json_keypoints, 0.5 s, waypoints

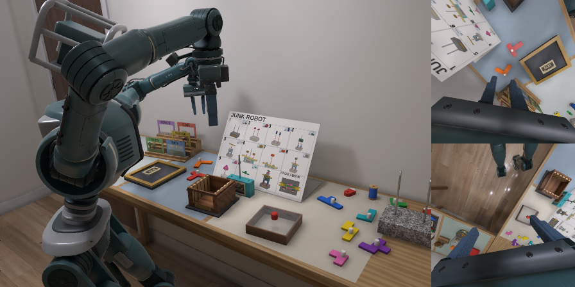R 377 -177 451, 0 0 -100, 0 100 0, 110. L 342 480 283, 3 1 -100, -100 3 -3, 27. Base. Camera 354 -1004 682, 3 94 -35, 100 -6 -6
{"right": {"points": [377.2, -176.6, 571.4, 377.2, -241.5, 451.3, 377.3, -111.5, 451.4]}, "left": {"points": [338.5, 478.5, 402.5, 318.5, 481.0, 281.8, 365.9, 479.6, 283.3]}, "base": [0.0, 0.0, 0.000]}

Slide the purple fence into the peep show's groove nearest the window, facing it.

{"right": {"points": [377.4, -176.9, 571.1, 377.4, -241.8, 451.1, 377.4, -111.8, 451.1]}, "left": {"points": [277.7, 609.6, 380.3, 260.8, 602.5, 259.4, 301.6, 626.4, 261.5]}, "base": [-0.1, -0.2, 0.000]}
